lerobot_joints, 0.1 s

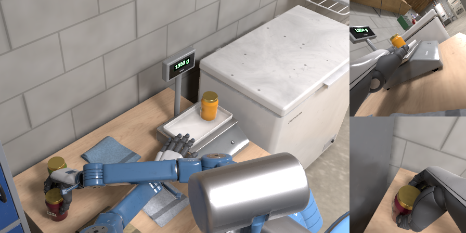R joints 53 23 -68 82 25 -53 72, 880 8 85, 12 34 -93, 99 -7 10, 72, tips 22 20 177, 30 113 178, 5 112 178, -17 108 173, -39 111 155. L joints 61 -15 -103 46 33 3 38, 694 -490 36, 18 -51 -84, -29 79 -54, 42, tips 79 -147 106, 38 -204 137, 6 -218 145, -25 -206 138, -56 -171 125. Torso joints 299. Camera -162 452 1490, 51 -54 -67, -70 -71 3
{"right_j1.pos": 52.7, "right_j2.pos": 22.9, "right_j3.pos": -67.5, "right_j4.pos": 81.5, "right_j5.pos": 24.9, "right_j6.pos": -52.8, "right_j7.pos": 72.1, "right_grip.pos": 53, "right_thumb_x.pos": 21.7, "right_thumb_y.pos": 19.6, "right_thumb_z.pos": 176.6, "right_index_x.pos": 29.6, "right_index_y.pos": 113.2, "right_index_z.pos": 177.9, "right_middle_x.pos": 5.1, "right_middle_y.pos": 111.9, "right_middle_z.pos": 177.7, "right_ring_x.pos": -17.5, "right_ring_y.pos": 107.5, "right_ring_z.pos": 172.9, "right_little_x.pos": -39.2, "right_little_y.pos": 110.6, "right_little_z.pos": 155.4, "left_j1.pos": 60.7, "left_j2.pos": -15.4, "left_j3.pos": -102.9, "left_j4.pos": 46.0, "left_j5.pos": 32.9, "left_j6.pos": 2.6, "left_j7.pos": 38.2, "left_grip.pos": 31, "left_thumb_x.pos": 78.9, "left_thumb_y.pos": -147.3, "left_thumb_z.pos": 105.9, "left_index_x.pos": 38.3, "left_index_y.pos": -203.5, "left_index_z.pos": 136.6, "left_middle_x.pos": 6.2, "left_middle_y.pos": -217.7, "left_middle_z.pos": 144.9, "left_ring_x.pos": -25.0, "left_ring_y.pos": -205.8, "left_ring_z.pos": 138.2, "left_little_x.pos": -55.6, "left_little_y.pos": -171.1, "left_little_z.pos": 125.5, "t1.pos": 298.5}

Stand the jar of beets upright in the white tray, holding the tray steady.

{"right_j1.pos": 54.0, "right_j2.pos": 23.9, "right_j3.pos": -66.5, "right_j4.pos": 84.3, "right_j5.pos": 26.6, "right_j6.pos": -55.4, "right_j7.pos": 71.4, "right_grip.pos": 42, "right_thumb_x.pos": 22.7, "right_thumb_y.pos": 46.4, "right_thumb_z.pos": 172.6, "right_index_x.pos": 29.1, "right_index_y.pos": 96.3, "right_index_z.pos": 175.9, "right_middle_x.pos": 6.4, "right_middle_y.pos": 100.1, "right_middle_z.pos": 175.6, "right_ring_x.pos": -17.5, "right_ring_y.pos": 105.1, "right_ring_z.pos": 172.9, "right_little_x.pos": -39.2, "right_little_y.pos": 107.8, "right_little_z.pos": 155.4, "left_j1.pos": 61.2, "left_j2.pos": -15.6, "left_j3.pos": -104.1, "left_j4.pos": 45.9, "left_j5.pos": 33.6, "left_j6.pos": 2.4, "left_j7.pos": 39.1, "left_grip.pos": 31, "left_thumb_x.pos": 78.9, "left_thumb_y.pos": -147.3, "left_thumb_z.pos": 105.9, "left_index_x.pos": 38.3, "left_index_y.pos": -202.6, "left_index_z.pos": 138.6, "left_middle_x.pos": 6.2, "left_middle_y.pos": -217.6, "left_middle_z.pos": 144.9, "left_ring_x.pos": -25.1, "left_ring_y.pos": -199.9, "left_ring_z.pos": 144.2, "left_little_x.pos": -56.3, "left_little_y.pos": -174.2, "left_little_z.pos": 120.7, "t1.pos": 298.7}
